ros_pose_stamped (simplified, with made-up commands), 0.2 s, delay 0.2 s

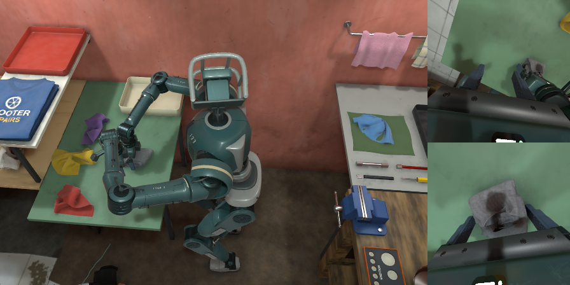R 449 -85 818, 0 0 -100, 9 -100 0, 110. L 442 77 973, 0 0 -100, 35 -94 0, 61. Base. Camera -42 918 2274, 6 -61 -79, -100 -8 -1
right_pose: {position: {x: 0.4494, y: -0.0855, z: 0.8178}, orientation: {x: 0.999, y: 0.044, z: -0.001, w: 0.002}}
right_gripper: {position: 0.1100}
left_pose: {position: {x: 0.4418, y: 0.0768, z: 0.9733}, orientation: {x: 0.984, y: 0.176, z: 0.002, w: 0.001}}
left_gripper: {position: 0.0610}
base: {forward: 0.0000, left: 0.0000, turn_left: 0.000}

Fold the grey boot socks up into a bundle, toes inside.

right_pose: {position: {x: 0.4500, y: -0.0853, z: 0.8134}, orientation: {x: 0.999, y: 0.044, z: 0.000, w: 0.002}}
left_pose: {position: {x: 0.4417, y: 0.0769, z: 0.9732}, orientation: {x: 0.984, y: 0.176, z: 0.002, w: 0.001}}
base: {forward: -0.0002, left: 0.0001, turn_left: 0.000}
